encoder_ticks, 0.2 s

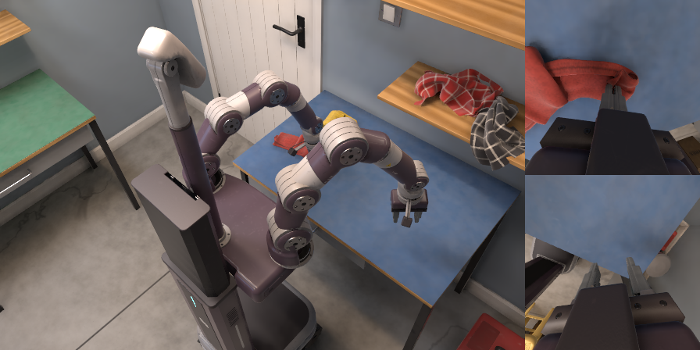R joints 31 10 20 111 8 33 -77, 378 -362 952, 14 1 -99, 63 -78 8, 50. L joints -15 42 26 86 15 23 -34, 471 57 780, 3 -11 -99, -58 -81 7, 4. Torso joints 661. Base. Camera -384 -659 2066, 41 51 -76, 70 -71 -9
2405,2161,2274,3310,2141,2422,1170,50,1880,2523,2349,3022,2215,2315,1663,4,661,0,0,2048

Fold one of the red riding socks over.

2405,2161,2274,3310,2141,2422,1171,50,1881,2522,2351,3022,2220,2313,1657,1,661,0,0,2048
